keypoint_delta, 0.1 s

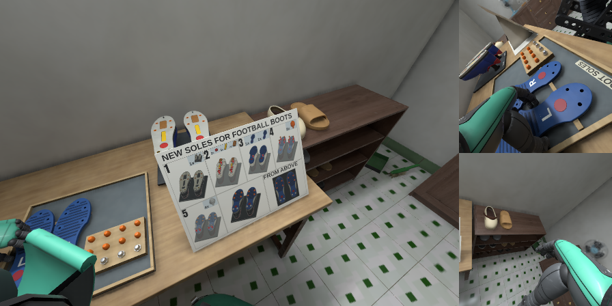R 463 4 208, 0 100 0, 34 0 94, 96, tips 15 -12 123, 21 106 124, 4 106 125, -13 107 122, -28 104 102. L -590 528 157, 0 100 0, -93 0 -36, 64, tips 15 -7 124, 24 -86 125, 7 -87 125, -10 -40 66, -21 -39 59. Base. Head 20 39. Camera 555, -3 71 71, 100 4 0

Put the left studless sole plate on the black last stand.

R500500500 L500500500504499501496499498t500498500i500501500m500501500r500500500l499500500 B500500500
